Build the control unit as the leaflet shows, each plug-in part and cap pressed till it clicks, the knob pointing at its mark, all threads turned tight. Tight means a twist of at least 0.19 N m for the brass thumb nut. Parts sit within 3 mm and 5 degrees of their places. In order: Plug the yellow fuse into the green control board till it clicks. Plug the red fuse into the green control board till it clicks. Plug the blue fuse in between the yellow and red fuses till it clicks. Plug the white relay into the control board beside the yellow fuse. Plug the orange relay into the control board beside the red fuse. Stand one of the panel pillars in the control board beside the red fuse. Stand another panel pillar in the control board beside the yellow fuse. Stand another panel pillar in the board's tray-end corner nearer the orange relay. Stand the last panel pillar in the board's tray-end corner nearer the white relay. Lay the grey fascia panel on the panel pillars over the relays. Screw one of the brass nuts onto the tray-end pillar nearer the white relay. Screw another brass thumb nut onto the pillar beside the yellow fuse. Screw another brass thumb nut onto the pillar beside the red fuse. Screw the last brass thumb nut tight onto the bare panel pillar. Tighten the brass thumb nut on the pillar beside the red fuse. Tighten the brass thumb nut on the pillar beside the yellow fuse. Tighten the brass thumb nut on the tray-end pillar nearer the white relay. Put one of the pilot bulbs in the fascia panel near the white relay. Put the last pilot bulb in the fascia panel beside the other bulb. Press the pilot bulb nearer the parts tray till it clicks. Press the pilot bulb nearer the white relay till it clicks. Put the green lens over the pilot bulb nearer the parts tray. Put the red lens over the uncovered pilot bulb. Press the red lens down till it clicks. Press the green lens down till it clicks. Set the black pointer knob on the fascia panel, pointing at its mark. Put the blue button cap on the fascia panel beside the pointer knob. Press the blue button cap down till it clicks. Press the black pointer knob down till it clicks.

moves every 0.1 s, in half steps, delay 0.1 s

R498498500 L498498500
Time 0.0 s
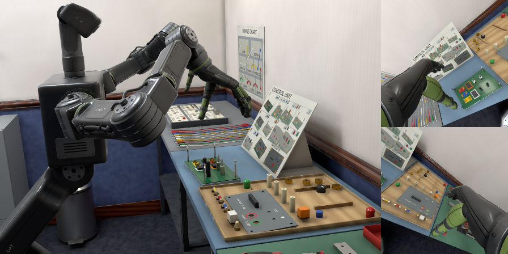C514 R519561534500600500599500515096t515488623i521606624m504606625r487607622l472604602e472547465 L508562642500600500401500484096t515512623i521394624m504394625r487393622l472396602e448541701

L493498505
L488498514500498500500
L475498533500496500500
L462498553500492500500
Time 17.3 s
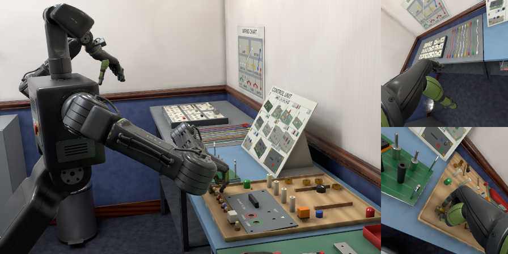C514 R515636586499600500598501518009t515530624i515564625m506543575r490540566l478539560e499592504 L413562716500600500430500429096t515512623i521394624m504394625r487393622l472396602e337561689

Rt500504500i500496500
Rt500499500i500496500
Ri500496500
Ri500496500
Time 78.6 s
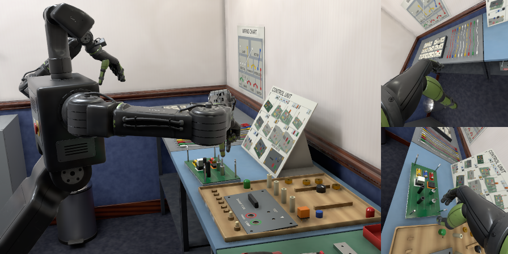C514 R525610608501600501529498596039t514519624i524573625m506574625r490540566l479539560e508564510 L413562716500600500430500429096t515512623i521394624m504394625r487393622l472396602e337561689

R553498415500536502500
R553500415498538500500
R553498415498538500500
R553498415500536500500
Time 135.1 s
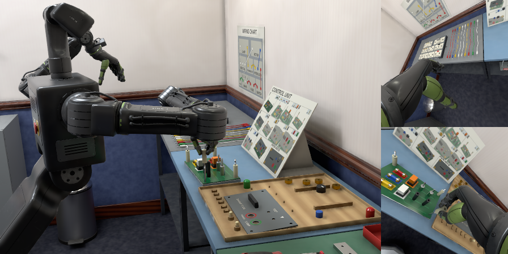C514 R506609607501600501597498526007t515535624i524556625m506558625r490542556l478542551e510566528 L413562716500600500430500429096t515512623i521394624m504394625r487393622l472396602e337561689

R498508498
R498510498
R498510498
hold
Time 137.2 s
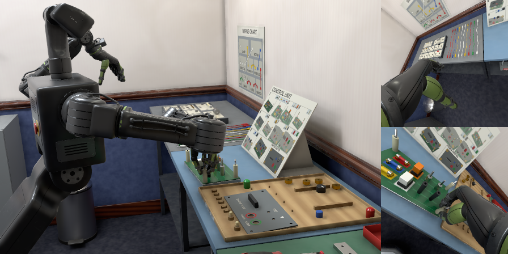C514 R506627607501600501597498526010t514533624i523557625m506560625r490543556l478542550e508575528 L413562716500600500430500429096t515512623i521394624m504394625r487393622l472396602e337561689

Rt501495500i500509500m500506500r500499503l500499503
Ri500505500m501503500r500498507l501498506
Rr500499504l500499503
hold
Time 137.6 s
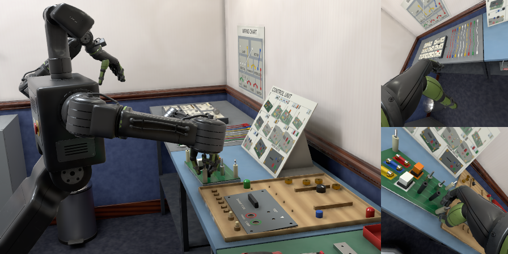C514 R506627607501600501597498526025t515527624i523567625m506567625r490541560l478540554e508575528 L413562716500600500430500429096t515512623i521394624m504394625r487393622l472396602e337561689

Rm500499500r500500502l500500502
Rr500500502
Rr500500502
R500496498r500500502l501500502
R500488498r500500502
R503476494
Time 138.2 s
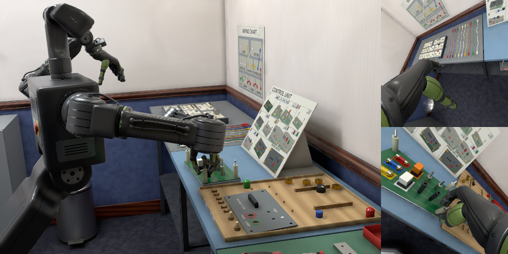C514 R506627607501600501597498526025t515527624i523567625m506566625r490540565l478539558e508575528 L413562716500600500430500429096t515512623i521394624m504394625r487393622l472396602e337561689

R513470478t500505499i500498499m500498499r499500500
R527472458500502500500t500499500i500501500m500501500r500500501
R542484436500504498500t500504500i500499500m500498500r500500499
R550496421500504498500t501506499i500497500m500497500r500500497l500500498
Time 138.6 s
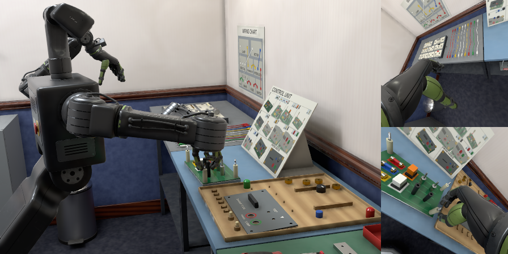C514 R509621603502600501597498525021t515529624i523566625m506565625r490540566l479539559e509572522 L413562716500600500430500429096t515512623i521394624m504394625r487393622l472396602e337561689

R556502413500504498500t501510497i500495499m500495498e486484405
R556502413500504498500t500497500i500501500m500501500r500500501l500500501
R556500413500506498500m500503501
R555502415
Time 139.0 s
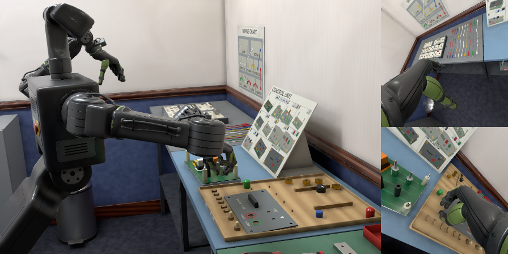C514 R521621585504600501597496522012t516535622i523563624m506562624r490540564l479539558e506569503 L413562716500600500430500429096t515512623i521394624m504394625r487393622l472396602e337561689

R555502415500504498500
R555502415500506498500
R550502421e465484438
R545504432500504498500e471484453
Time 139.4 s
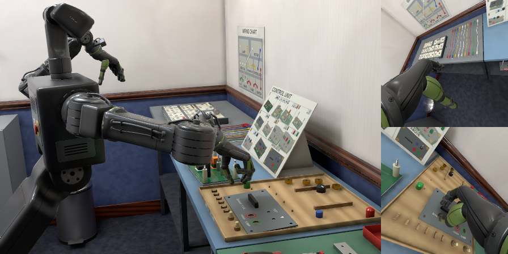C514 R532622570505600501598495520023t515528624i523566625m506566625r490540566l479539560e498568485 L413562716500600500430500429096t515512623i521394624m504394625r487393622l472396602e337561689

R529510456
R513516480
R503512494
hold
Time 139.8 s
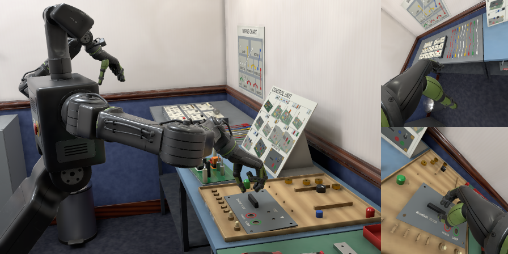C514 R540624557506600501598494517023t515528624i523566625m506566625r490540566l479539560e494566478 L413562716500600500430500429096t515512623i521394624m504394625r487393622l472396602e337561689

hold
R505502493
R510504485502500498500
R515512482505498497500
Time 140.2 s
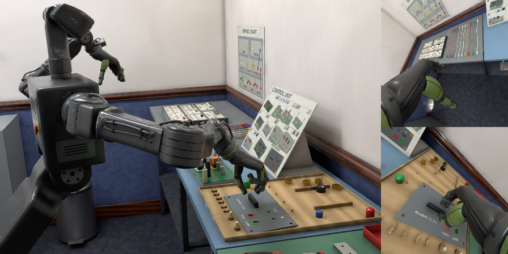C514 R541625557506600501598494517023t515528624i523566625m506566625r490540566l479539560e493566478 L413562716500600500430500429096t515512623i521394624m504394625r487393622l472396602e337561689

R515518482
R510524487
R503528496
R500526500
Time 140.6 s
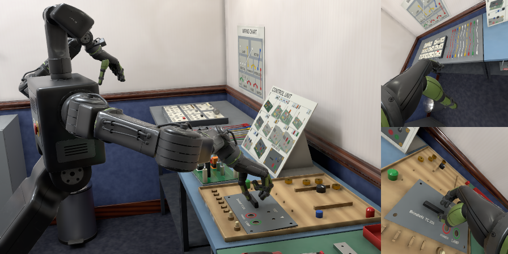C514 R543629554507600503598492518023t515528624i523566625m506566625r490540566l479539560e491567476 L413562716500600500430500429096t515512623i521394624m504394625r487393622l472396602e337561689

R500518500
R498510498
hold
R500498500
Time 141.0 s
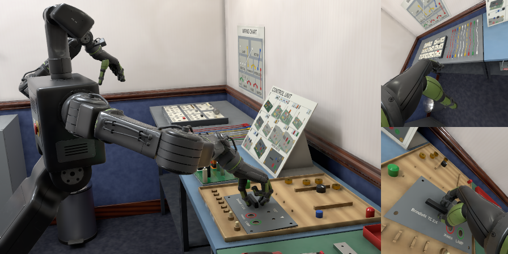C514 R543633554507600503598492518023t515528624i523566625m506566625r490540566l479539560e492569476 L413562716500600500430500429096t515512623i521394624m504394625r487393622l472396602e337561689

Rt500504501i500497501m500495500
hold
Rt500504500i500496500m500495500
Rt500505500i500494500m500495500
Rt500505500i500494500m500495500
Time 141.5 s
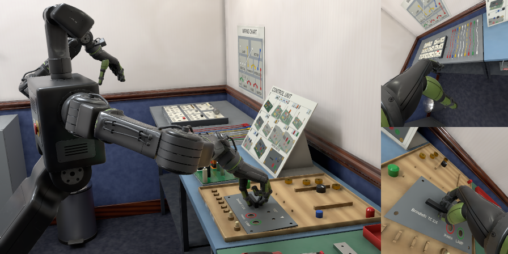C514 R543633554507600503598492518016t515531625i523563626m506561625r490540566l479539560e492569476 L413562716500600500430500429096t515512623i521394624m504394625r487393622l472396602e337561689

Ri500494500m500495500
Rt500500499i500493500m500500499
Rt501510497i499494498m500495498
Rt503530487i497487494m499486493r500500498l500500498
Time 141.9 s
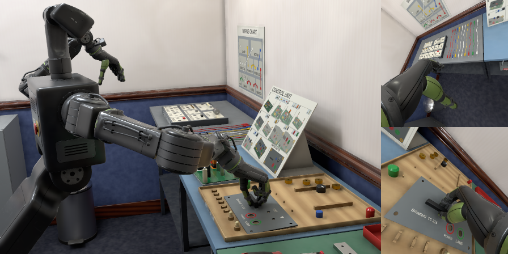C514 R543633554507600503598492518009t515533625i524557626m506558626r490540566l479539560e492569476 L413562716500600500430500429096t515512623i521394624m504394625r487393622l472396602e337561689

Rt506545475i496480489m498479488r500500497
Rt507548469i495477487m498477486l501500497
Rt508547470i497476487r500500497
Rr500500497l501501497
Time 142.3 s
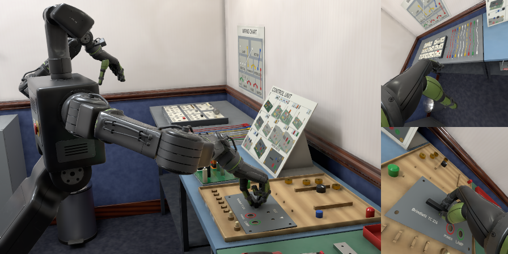C514 R543633554507600503598492518005t515536624i521557625m506556625r490540563l479539558e492569476 L413562716500600500430500429096t515512623i521394624m504394625r487393622l472396602e337561689

R500498498502500500500t507546471
Rr500500497l500500498
Rl500500498
Rr500501497l500500498
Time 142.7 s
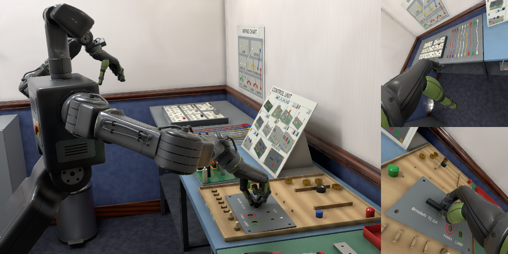C514 R543633554507600504598492518005t515536624i523557625m506556625r490540560l479540555e491569476 L413562716500600500430500429096t515512623i521394624m504394625r487393622l472396602e337561689

R500488500
R500474500r500501498l500501498
R500452502
R497436506
